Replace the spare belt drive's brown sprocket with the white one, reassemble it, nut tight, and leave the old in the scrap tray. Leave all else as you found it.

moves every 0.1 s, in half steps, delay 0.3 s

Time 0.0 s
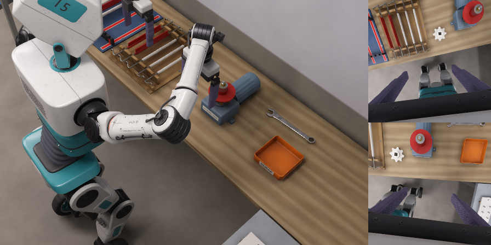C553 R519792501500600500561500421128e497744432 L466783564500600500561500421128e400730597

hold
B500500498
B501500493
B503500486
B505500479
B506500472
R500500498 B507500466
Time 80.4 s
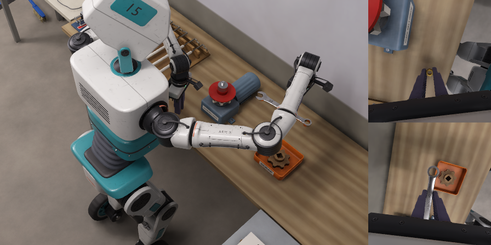C553 R607826507500600500436500424019e569777445 L504863541500600500458500409018e471776605

L514430501500428502500e491448486
L516432500500428502500
L518434500500428500500
L520436503500426500500
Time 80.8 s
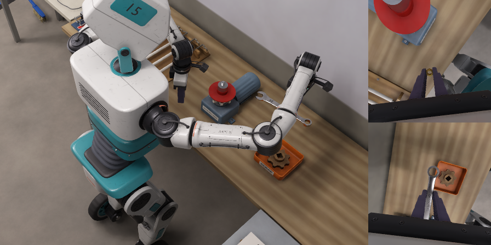C553 R607826507500600500436500424019e569777445 L506845541501600500495500400018e468766605

L522442501500426500500
L528450502500428500500e495462476
L536458502500428500500e498464473
L542464504500428500500
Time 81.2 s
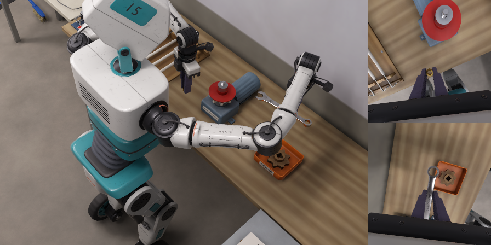C553 R607826507500600500436500424019e569777445 L510831541500600500549500413018e466756602

L546470505500428498500
L552478504500428498500
L559486503500426498500
L565492505500426500500e525494456
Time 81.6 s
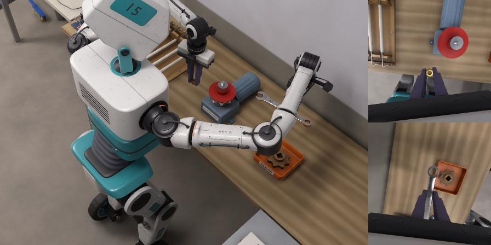C553 R607826507500600500436500424019e569777445 L519822542499600500587501451018e466749596

L568494506500428498500e527498453
L569496504500430498500e529504453
L563500504500434498500e529510455
L552504504500444498500e525512463
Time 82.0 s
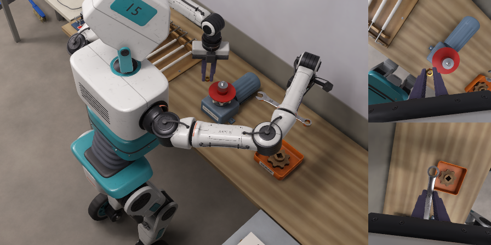C553 R607826507500600500436500424019e569777445 L532819543499600500600501506018e470747587

L534512502500464498500
L516518500500482498500
L506514501
hold
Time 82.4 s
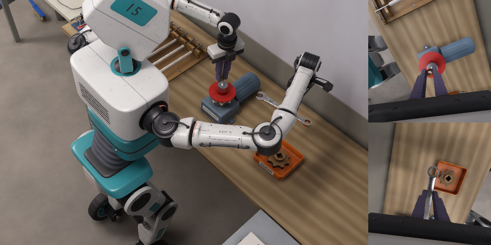C553 R607826507500600500436500424019e569777445 L545819543499600500587500549018e477749577

hold
L500500500
hold
L500506502
L500512502
L500514502
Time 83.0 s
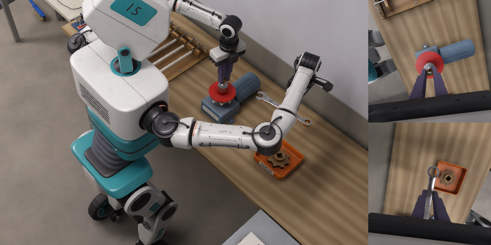C553 R607826507500600500436500424019e569777445 L546821544500600500585500553018e478750576

L500512500
L500516500
L500516500
L500510500
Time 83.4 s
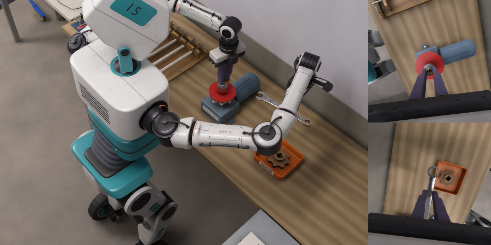C553 R607826507500600500436500424019e569777445 L546823544500600500585500553018e479751577

hold
hold
L500502500500546500500
L500502500500592500500e504516511
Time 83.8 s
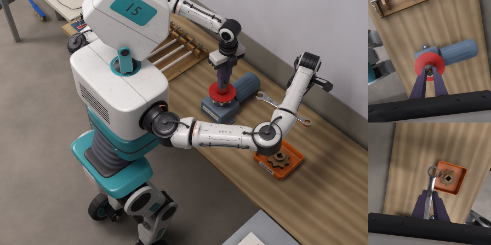C553 R607826507500600500436500424019e569777445 L546826544500600500585500553018e479752578

L500502500500610500500
L500502500500612500500e506518512
L500502500500610500500
L500502500500610500500
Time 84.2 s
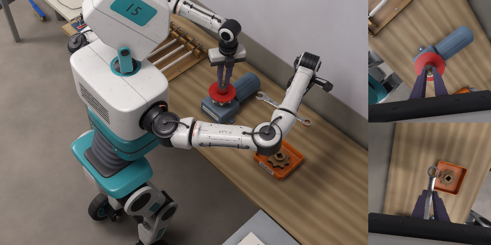C553 R607826507500600500436500424019e569777445 L546826544500600500599500512018e479754579

L500502500500610500500e504516507
L500502500500610500500
L500502500500610500500
L500502500500610500500e504516507
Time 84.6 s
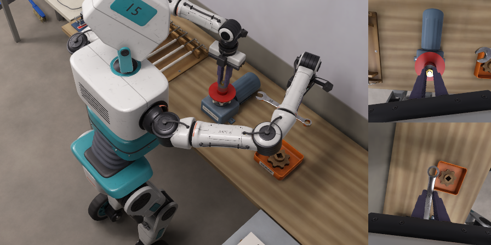C553 R607826507500600500436500424019e569777445 L546826544500600500575500434018e481758581

L500502500500610500500
L500502502500610500500
L500502502500610500500e503512503
L500502502500610500500
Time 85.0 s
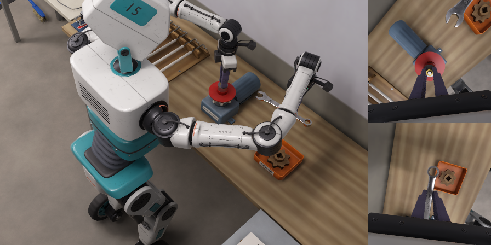C553 R607826507500600500436500424019e569777445 L546826544500600500502500400018e482762583

L500502502500610500500
L500502502500610500500e503512503
L500502502500610500500
L500502502500610500500
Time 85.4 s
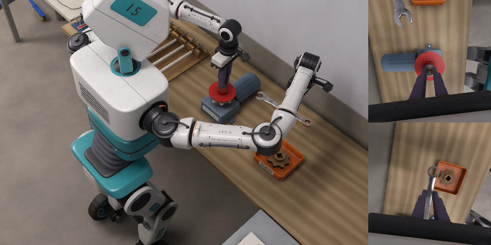C553 R607826507500600500435500424019e569777445 L546826544500600500427500432018e482765584

L500502502500610500500e501508502
L500502502500610498500
L500502502500610498500
L500502502500610500500e501510502
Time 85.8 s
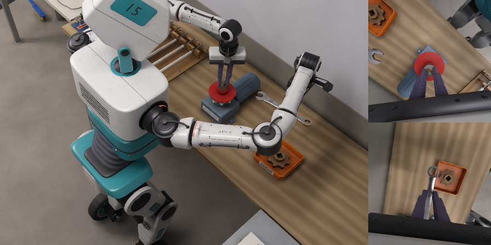C553 R607826507500600500436500424019e569777445 L546826544500600500400500508018e483768584

L500502502500610500500
L500502502500602500510
L500502502500564500509
L500502502500522500500
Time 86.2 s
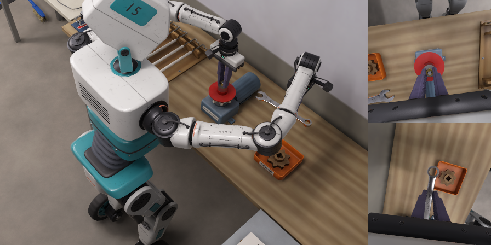C553 R607826507500600500436500424019e569777445 L546826544500600500439500579018e484770585

hold
hold
hold
hold
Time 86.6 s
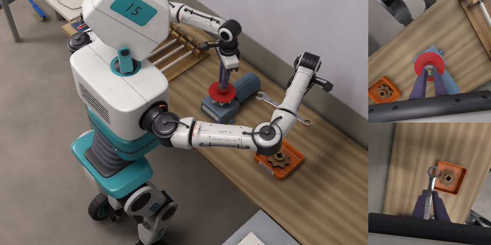C553 R607826507500600500436500424019e569777445 L546826544500600500474500597018e484771585

hold
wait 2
L500500498500492500500
L500500500500452500500e499490498
L500500500500408500500
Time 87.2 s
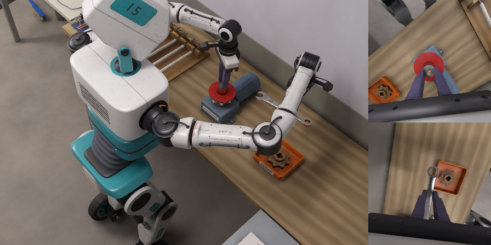C553 R607826507500600500436500424019e569777445 L546827544500600500474500597027e484771585

L500498500500388500500
L500498500500386500500e499486498
L500498500500386500500
L500500500500384500500
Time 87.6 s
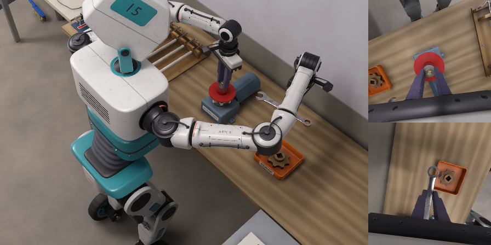C553 R607826507500600500436500424019e569777445 L546827544500600500442500581027e484770585

L500500500500384500500e497486497
L500500500500386500500
L498498500500386500500
L498498500500384500500e497486497
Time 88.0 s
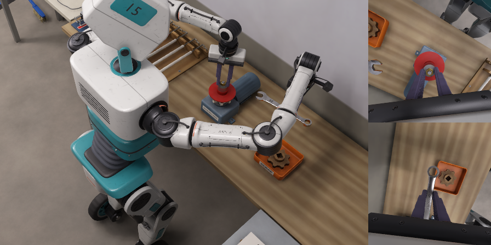C553 R607826507500600500436500424019e569777445 L546827544500600500400500508027e483768585

L500500500500384500500
L500500498500386500500e497484493
L500500500500386500500
L500500500498384500500e497484495
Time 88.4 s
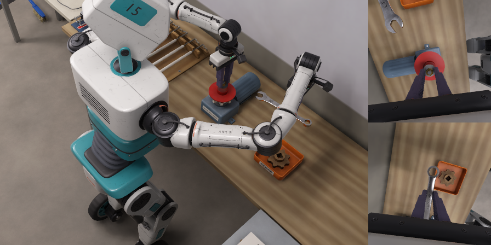C553 R607826507500600500436500424019e569777445 L546826544500600500430500429027e482765584

L500500500498384500500
L500498500500386500500e496482493
L500500500500386502500
L500498500500384500500e496482491
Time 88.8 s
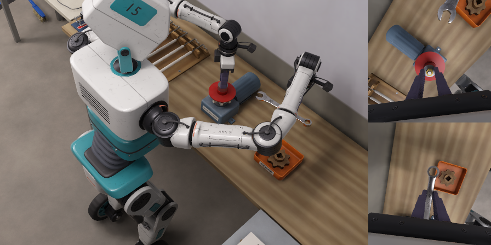C553 R607826507500600500436500424019e569777445 L546827544500600500510500400027e482762583

L500500500500384500500
L498500500500386500500e494480490
L498500500498386500500
L500498500500386498500e493478488
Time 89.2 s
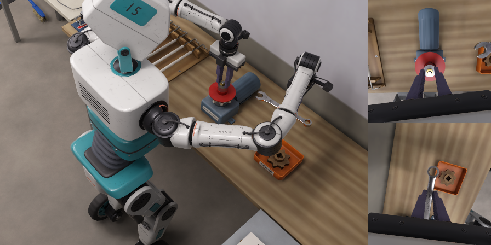C553 R607826507500600500436500424019e569777445 L546826544500600500583500444027e481758581

L500498500500386500500
L500498498500392500473e495480485
L500500500500432500500
hold
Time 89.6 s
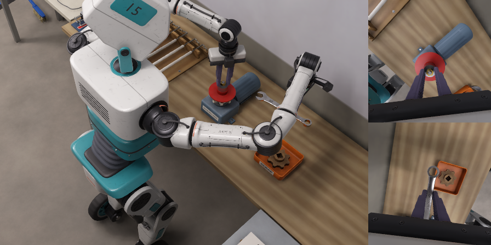C553 R607826507500600500435500424019e569777445 L546826544500600500596500527027e479754579

L500500500
hold
hold
L500500500500508500500
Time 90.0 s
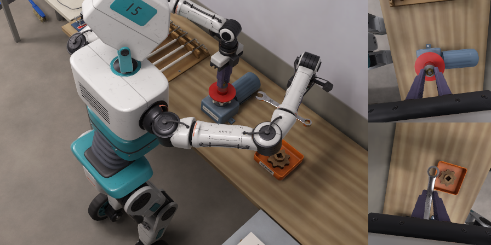C553 R607826507500600500436500424019e569777445 L546826544500600500571500571024e479751577

L500500500500548500500
L500500500500592500500e504516511
L500500500500610500500
L500500500500614500500e503518513
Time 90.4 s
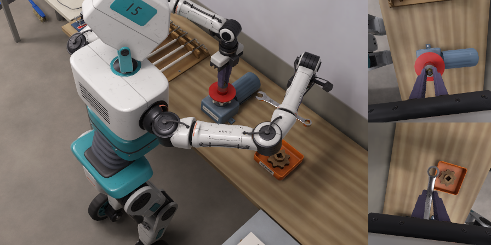C553 R607826507500600500436500424019e569777445 L546826544500600500572500569018e479751577

L500500500500616500500
L500500500500616500500
L500500500500614500500e504516509
L500500500500614500500
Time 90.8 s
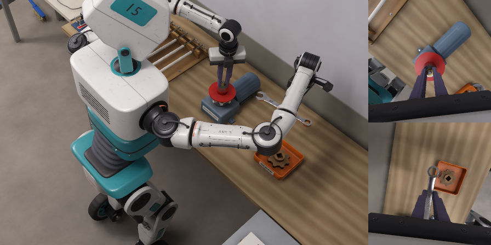C553 R607826507500600500436500424019e569777445 L546826544500600500600500499018e480755580

L500500500500614500500
L500500500500614500500e503514505
L500500500500616500500
L500500502500616500500
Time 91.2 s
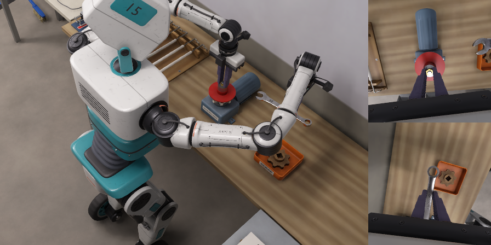C553 R607826507500600500436500424019e569777445 L546826544500600500564500423018e481759582

L500500502500614500500e503512505
L500500502500614500500
L500500502500616500500
L500500502500616500500e503510503
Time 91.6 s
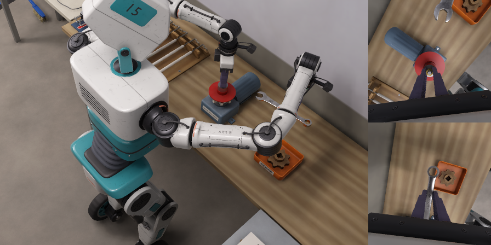C553 R607826507500600500436500424019e569777445 L546826544500600500482500402018e482764583

L500500502500614500500
L500500502500614500500
L500500502500616500500e502510500
L500500502500616498500
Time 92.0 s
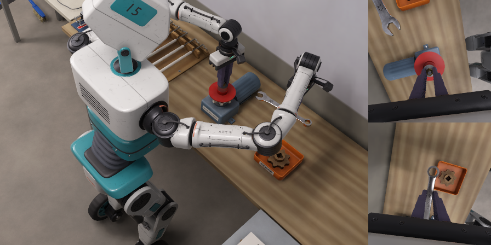C553 R607826507500600500436500424019e569777445 L546827544500600499413500451018e483766584

L500500502500614498500
L500500502500614500500e502506500
L500500502500616500500
L500500502500608500510
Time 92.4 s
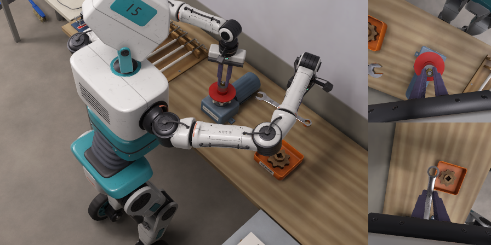C553 R607826507500600500436500424019e569777445 L546827544500600500406500535018e483769585

L500500502500566500509
L500500502500522500500
hold
hold
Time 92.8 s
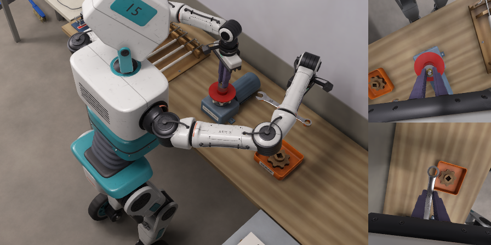C553 R607826507500600500436500424019e569777445 L546827544500600500464500593018e484771585

hold
hold
hold
L500500498500452500500e499490498
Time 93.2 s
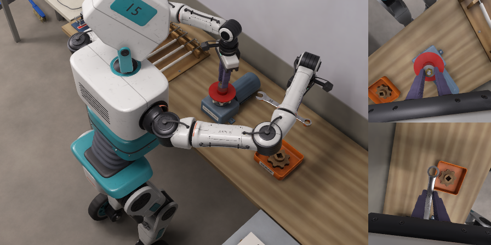C553 R607826507500600500436500424019e569777445 L546827544500600500474500596027e484771585

L500500498500404500500
L500498500500386500500
L500500502500386500500e496488501
L500500500500386500500
L498500500500384500500
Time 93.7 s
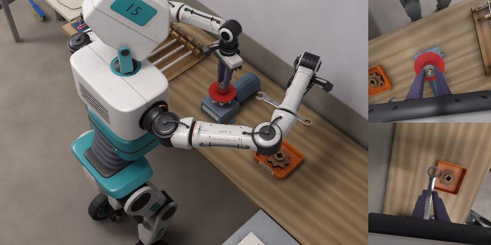C553 R607826507500600500436500424019e569777445 L546827544500600500442500581027e484770584

L498500500500384500500e499486498
L500500500500386500500
L500498500500386500500
L500500500500384500500e497486495
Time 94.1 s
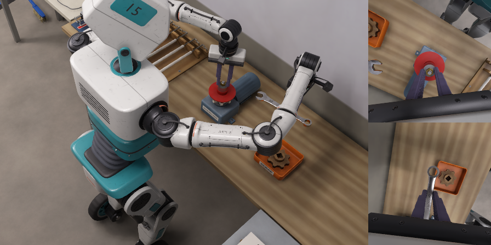C553 R607826507500600500436500424019e569777445 L546827544500600500400500508027e483768585

L500500500500384500500
L499500498500386502500
L498500500500386502500e497484493
L500500500500384500500
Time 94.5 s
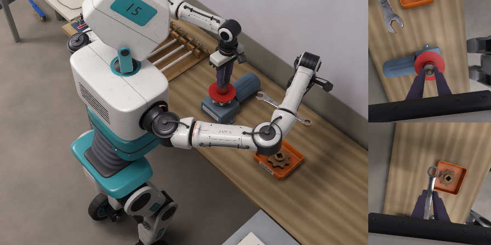C553 R607826507500600500436500424019e569777445 L546827544500600500430500429027e482765584

L500498500500384500500
L500500500500386500500e495484495
L500500500500386500500
L500498500500386500500e494480492
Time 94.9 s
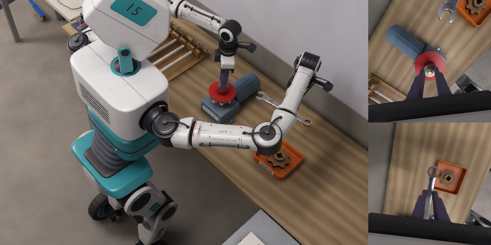C553 R607826507500600500436500424019e569777445 L546827544500600500510500400027e482762583

L500500500500384500500
L500500500500384498500
L500500500500386500500e494480490
L500500500498386500500
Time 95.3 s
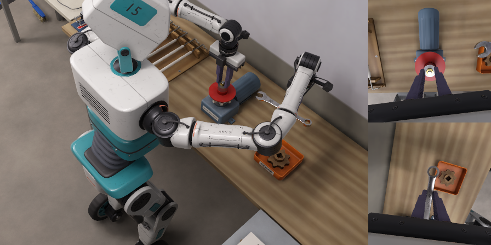C553 R607826507500600500436500424019e569777445 L546827544500600500582500443027e481758581

L500500500500384500500e493478486
L500500500500392500473
L500498498500434500500
L500500500500478500500
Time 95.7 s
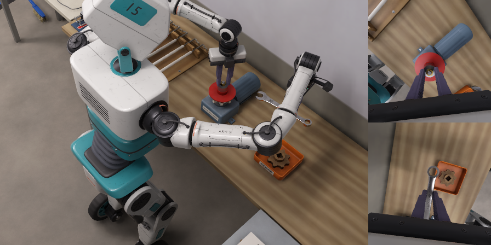C553 R607826507500600500436500424019e569777445 L546827544500600500596500527027e480754579

hold
L500500502500508500500
L500500502500548500500
L500500502500592500500e502514511
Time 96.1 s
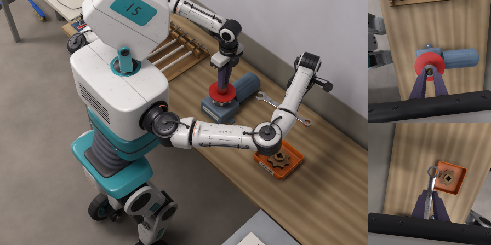C553 R607826507500600500436500424019e569777445 L546827544500600500571500571018e479752577

L500500502500612500500
L500500502500614500500
L500500502500614500500e503516513
L500500502500614500500
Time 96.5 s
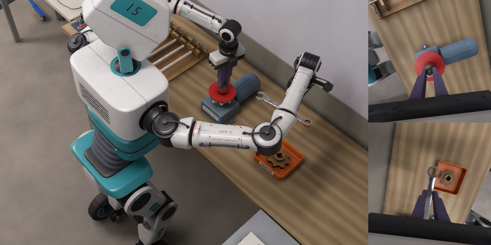C553 R607826507500600500436500424019e569777445 L546827544500600500591500541018e480754578

L500500502500616500500
L500500502500616500500e502516509
L500500502500614500500
L500500502500614500500
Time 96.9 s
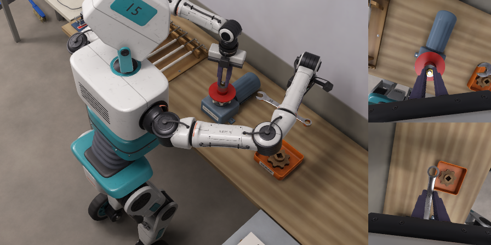C553 R607826507500600500436500424019e569777445 L546827544500600500590500457018e481758581

L500500502500616500500e503514505
L500500502500616500500
L500500500500614500500
L500500500500614500500e503512503
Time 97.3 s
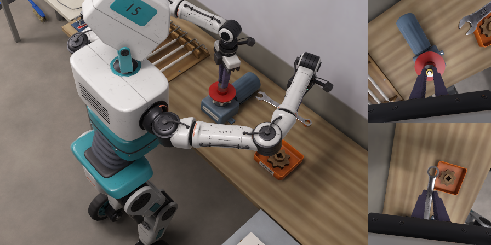C553 R607826507500600500436500424019e569777445 L546827544500600500525500403018e482762583

L500500500500616500500
L500500500500616500500e501510502
L500500500500614500500
L500500500500614500500
